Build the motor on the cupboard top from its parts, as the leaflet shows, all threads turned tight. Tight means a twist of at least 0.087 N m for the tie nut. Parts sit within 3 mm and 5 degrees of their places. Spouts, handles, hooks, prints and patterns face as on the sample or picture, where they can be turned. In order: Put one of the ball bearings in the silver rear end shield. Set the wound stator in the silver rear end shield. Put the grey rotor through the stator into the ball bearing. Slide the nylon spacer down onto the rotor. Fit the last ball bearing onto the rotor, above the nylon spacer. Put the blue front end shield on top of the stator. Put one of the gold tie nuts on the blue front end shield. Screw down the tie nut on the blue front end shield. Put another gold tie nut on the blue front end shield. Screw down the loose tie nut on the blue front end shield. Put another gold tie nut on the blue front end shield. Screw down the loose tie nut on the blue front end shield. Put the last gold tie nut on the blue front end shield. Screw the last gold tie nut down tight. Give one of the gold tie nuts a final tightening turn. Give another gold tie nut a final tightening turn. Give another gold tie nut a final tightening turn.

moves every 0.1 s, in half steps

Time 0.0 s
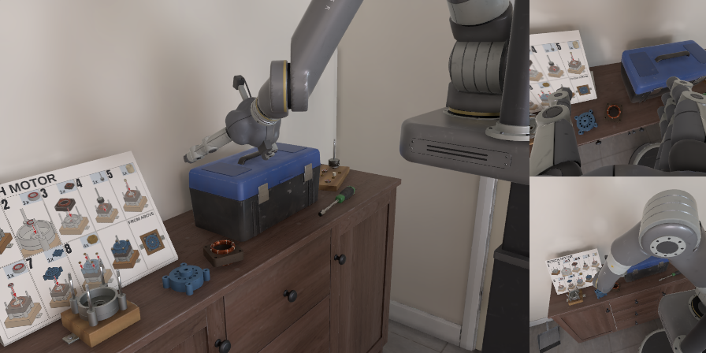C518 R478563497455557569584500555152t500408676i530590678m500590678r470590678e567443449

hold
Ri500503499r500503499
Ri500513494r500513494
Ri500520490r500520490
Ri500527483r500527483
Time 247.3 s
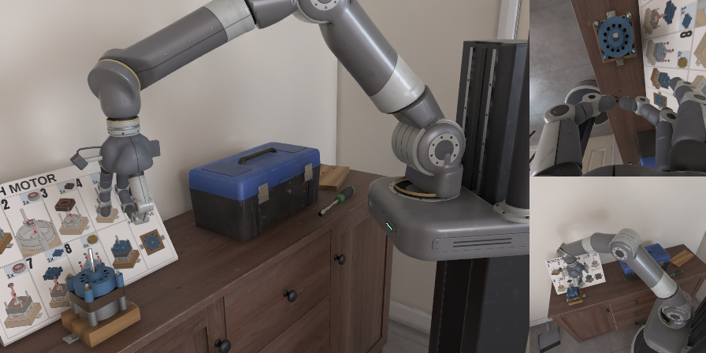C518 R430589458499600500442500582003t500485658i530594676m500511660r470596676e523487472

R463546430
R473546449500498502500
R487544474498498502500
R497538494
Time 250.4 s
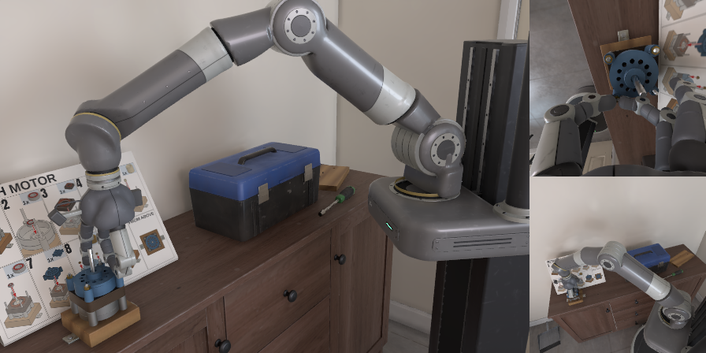C518 R424609447500600500441500581002t500485658i530594676m500511660r470596676e512499466

R500498500500546500500
R502498500500592500500
R502500500500606500500
R502500500500606500500
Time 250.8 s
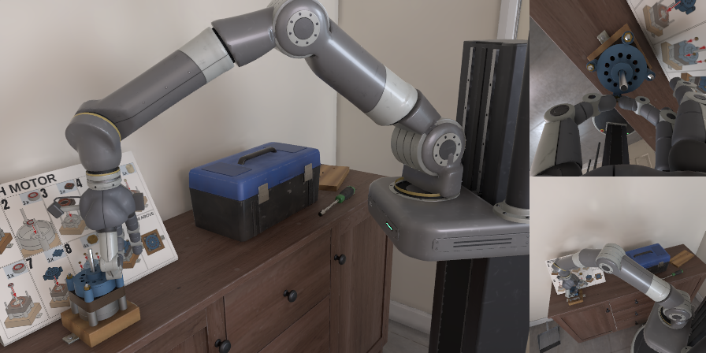C518 R424609447500600500492500600002t500485658i530594676m500511660r470596676e513499462

R502500500500606498500
R502500500500600498500t500504497m500495497r500499500
R502498500502562500500t500501499m500498499
R500498500502522500500t500499500m500501500r500501500
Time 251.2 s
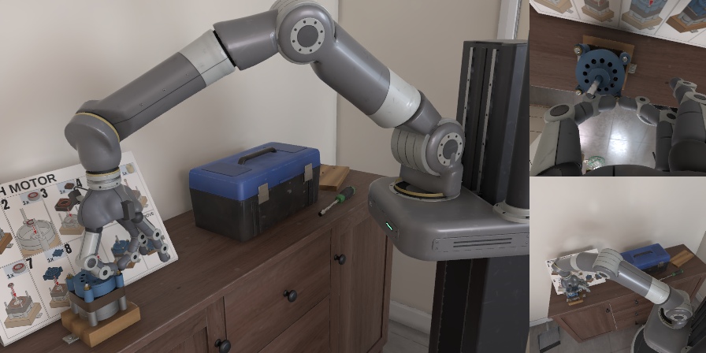C518 R424609447500600500557500582003t500485658i530594676m500511660r470595676e515500455

R500500500t500498500m500502500r500501500
Rt500496500m500504500
Rt500497500i500511494m500504500r500510494
Ri500520489r500517490
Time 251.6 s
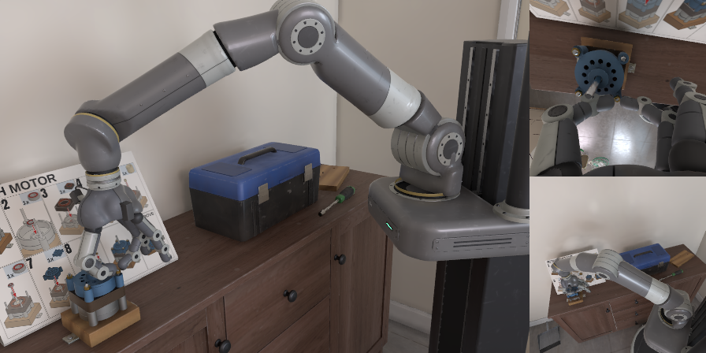C518 R424609447500600500558500581009t500482658i530596675m500514660r470598675e515500455

R500500500500492500500i500520488r500520487
R500500500500454500500i500514491r500516489
R500498500500412500500i500511492r500512491
R500498502500394500500i500509493r500508494
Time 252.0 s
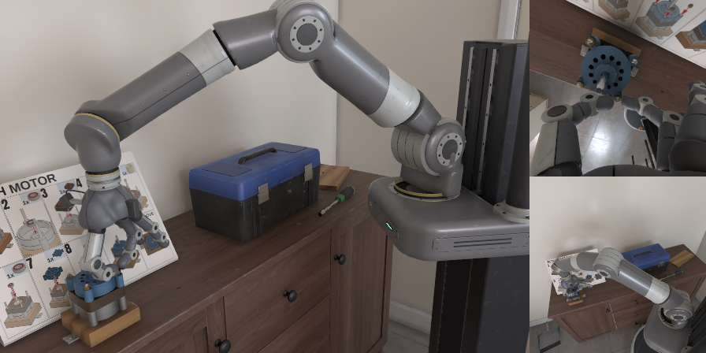C518 R424609447500600501526499596010t500482658i530618662m500516660r470620661e514500458

R500500502498392500500t500505500i500506495m500495500r500505496
R500500500498392500500
R498498500500408500500t500505500m500495500
R500498500500486500500t500499500i500501499m500494500
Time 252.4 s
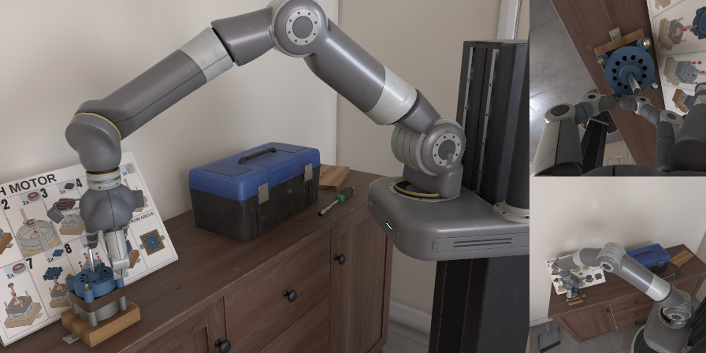C518 R424608447500600500449500586003t500485659i530624658m500512661r470624657e513499464

R500500500500568500500t500501499i500500501m500497498r500499500
R500500500500604500500t500504497i500495505m500493495r500496503
R500500498500610500500i500494505r500496504
R500500500500608500500t500501499i500499501m500498499r500501500
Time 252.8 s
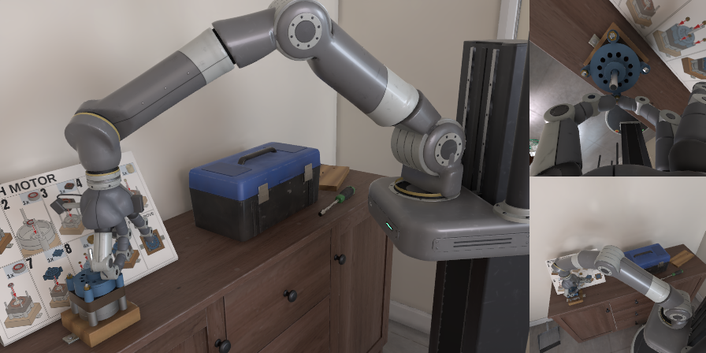C518 R424609447500600500514500599003t500485658i530620661m500511661r470622659e514499459

R500500500500592500500t500499501i500504496m500500501r500503498
R500500500500514500500t500497501m500502501
R500500500500432500500i500502498
R500500500500396500500t500499500i500502498e492494535
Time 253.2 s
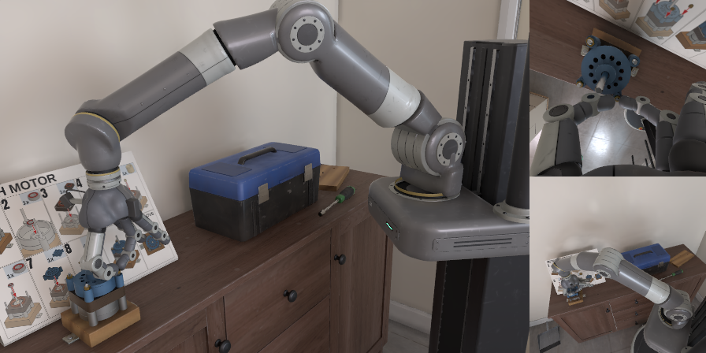C518 R424608447500600500526500596006t500483659i530621661m500512661r470624658e514499458

R500500500500392500500t500506499i500504496m500494499
R498500500500392500500m500497499
R498500500500408500500t500506499m500499498
R500500500500486500500t500502498i500504496m500495497
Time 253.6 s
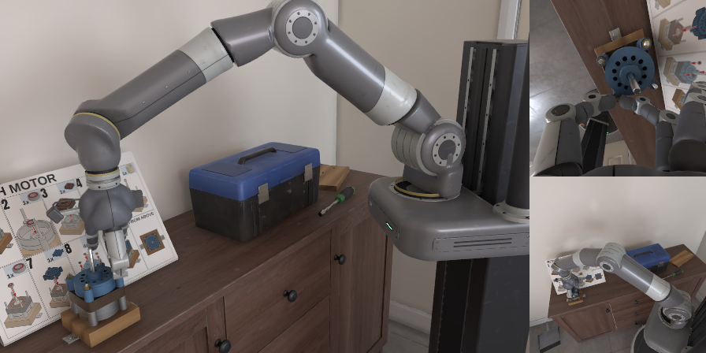C518 R424608446500600500450500586003t500486659i530620661m500512661r470624657e512499465

R502500502500568500500t500504496i500501499m500490494r500497503
R502500502500604500500t500506495i500497502m500486493r500493506
R502500500500608500500t500505496i500497502m500490494r500495504
R500500500500608500500t500502499i500502499m500497498r500501499
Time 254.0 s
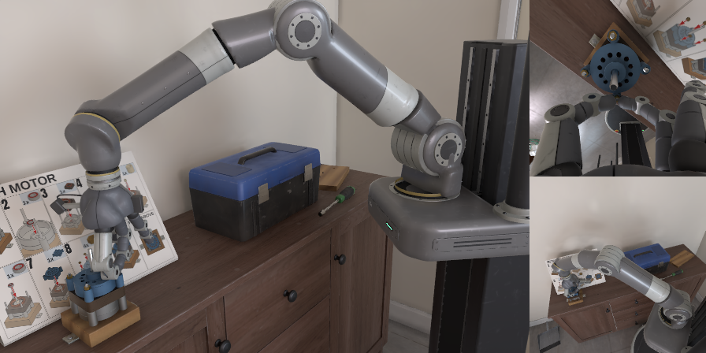C518 R424609447500600500513500599002t500485659i530614666m500511661r470619662e514499459

R500500500500592500500t500500501i500506495m500502500r500505495
R500500500502514500500t500498500m500503500r500505496
R500500500502432500500i500505496m500503500
R500500502500398500500t500499500i500506495
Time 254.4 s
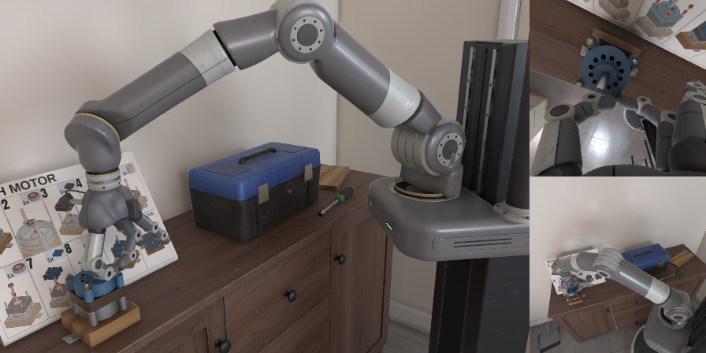C518 R424609447500600501526499596006t500484659i530616665m500513661r470625657e514500458

R500500502500392500500t500506499i500509492m500495499
R498500500500392500500e490496539
R500498500500408500500t500501499m500494499
R500500502498486500500t500502498i500504496m500496498
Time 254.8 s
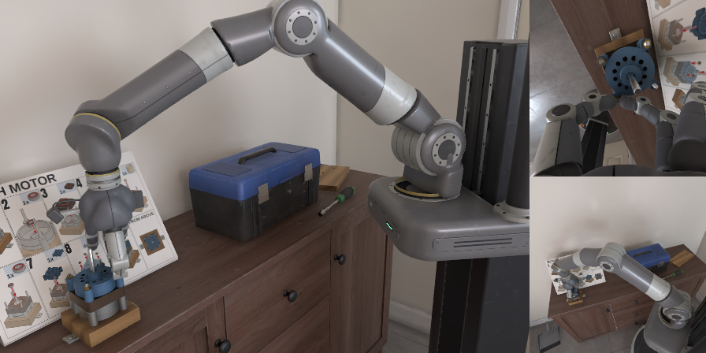C518 R424608447499600501450499586002t500486659i530621661m500511661r470624657e513498465

R500500500498568500500t500505496i500501499m500493495r500497502
R502500500500604500500t500508495i500497503m500490493r500493506
R502500500500610500500t500506496i500497503m500492495
R502500500500608500500t500502499i500501499m500497499r500503497
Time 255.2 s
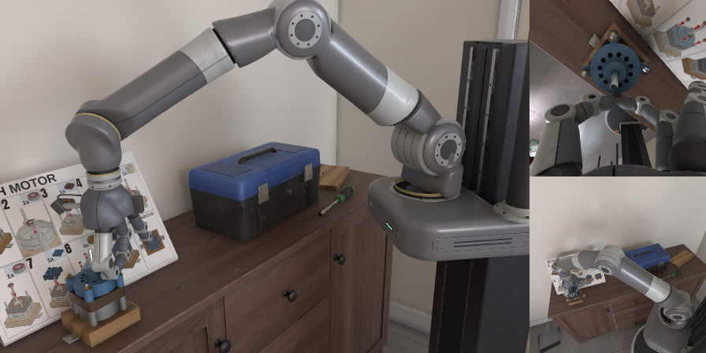C518 R424609447500600500514500599002t500485659i530618663m500511661r470616664e514499460

R500500500500592500500t500499500i500503498m500501500r500508493
R500500500500514500500t500497500m500502500
R500500500500432500500m500502500
R500500502500398500500t500499500m500502500
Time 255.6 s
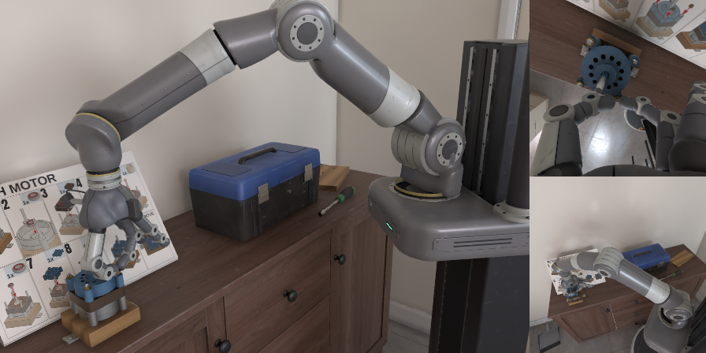C518 R424609447500600500527500596006t500483659i530620661m500513661r470621660e514499458

R498500500500392500500t500506499i500505496m500495499
R498500500500392500500r500503497
R500498500500406500500t500506499m500494499
R502500502500484500500t500502498i500501499m500496498
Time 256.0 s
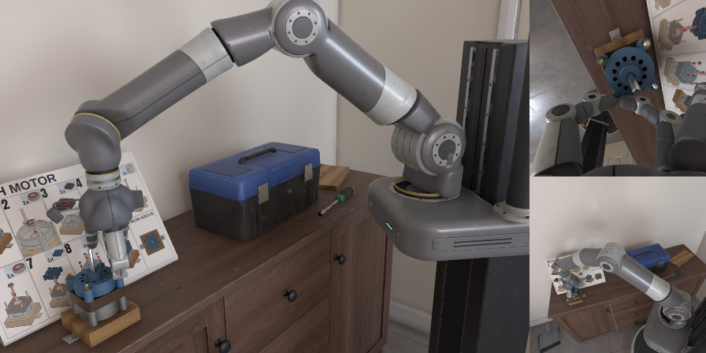C518 R424609447500600500449500586002t500486659i530624658m500512661r470621660e513499465

R502502502500568500500t500504496i500497503m500492495r500499500
R502502500500604500500t500507494i500493506m500489492r500496503
R502500500500610500500t500506496i500495504m500491494r500497503
R502500500500608500500t500502499i500501499m500497499r500503498
